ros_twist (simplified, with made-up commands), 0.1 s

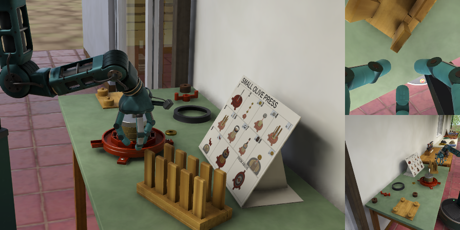R 241 -281 165, 0 -1 -100, -96 27 0, 36, tips 0 -26 152, 23 13 152, -23 13 152. Base. Camera -846 -960 723, 83 43 -35, 47 -88 3

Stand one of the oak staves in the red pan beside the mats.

twist: {linear: {x: 0.000, y: 0.000, z: 0.000}, angular: {x: 0.00, y: 0.00, z: 0.00}}
gripper: {position: 0.036}
thumb: {thumb_x: 0.000, thumb_y: 0.000, thumb_z: 0.000}
index: {index_x: 0.000, index_y: 0.000, index_z: 0.000}
middle: {middle_x: 0.000, middle_y: 0.000, middle_z: 0.000}
cmd_vel: {linear: {x: -0.007, y: 0.000}, angular: {z: -0.12}}
